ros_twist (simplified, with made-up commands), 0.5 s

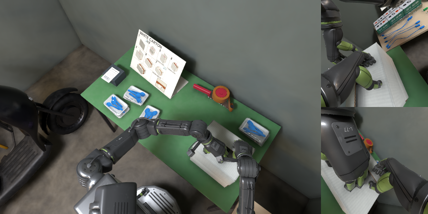R 559 -162 267, 2 1 -100, 88 48 2, 34, tips 16 29 123, 20 79 125, 4 76 124, -13 75 122, -27 77 110. L 484 -95 243, 1 0 -100, -20 98 -1, 62, tips 13 -9 124, 21 -86 126, 4 -86 125, -13 -86 122, -27 -88 109. Base. Camera 159 -150 1311, 29 36 -89, 69 -72 -7

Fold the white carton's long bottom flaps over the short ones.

right_twist: {linear: {x: 0.011, y: 0.002, z: 0.028}, angular: {x: -0.02, y: 0.04, z: -0.01}}
right_gripper: {position: 0.046}
right_thumb: {thumb_x: -0.001, thumb_y: -0.022, thumb_z: 0.002}
right_index: {index_x: 0.001, index_y: 0.012, index_z: 0.001}
right_middle: {middle_x: 0.000, middle_y: 0.008, middle_z: 0.001}
right_ring: {ring_x: 0.000, ring_y: 0.014, ring_z: 0.000}
right_little: {little_x: -0.001, little_y: 0.013, little_z: 0.000}
left_twist: {linear: {x: -0.012, y: -0.001, z: 0.070}, angular: {x: 0.00, y: 0.00, z: 0.00}}
left_gripper: {position: 0.083}
left_thumb: {thumb_x: 0.004, thumb_y: 0.018, thumb_z: 0.002}
left_index: {index_x: 0.000, index_y: -0.017, index_z: 0.000}
left_middle: {middle_x: -0.002, middle_y: -0.023, middle_z: -0.002}
left_ring: {ring_x: 0.002, ring_y: -0.014, ring_z: -0.001}
left_little: {little_x: 0.002, little_y: -0.010, little_z: -0.002}
cmd_vel: {linear: {x: 0.000, y: 0.000}, angular: {z: 0.000}}
